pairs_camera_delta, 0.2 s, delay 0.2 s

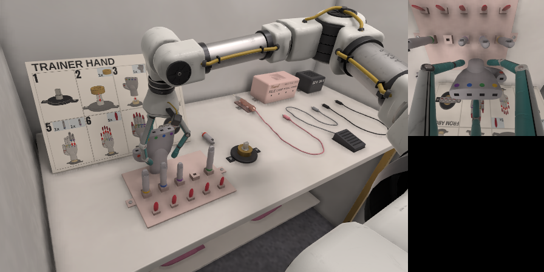R -123 47 714, -13 76 63, -99 -9 -10, 64, tips 0 -38 200, 33 19 199, -33 19 199. Camera 525, 8 -82 -56

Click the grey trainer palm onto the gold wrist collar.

position x=-10 y=+24 z=+31 rotation rx=+0.1 ry=-0.1 rz=+0.1 grip=-13 thumb thumb_x=+0 thumb_y=+9 thumb_z=+0 index index_x=-7 index_y=-4 index_z=+0 middle middle_x=+7 middle_y=-4 middle_z=+0
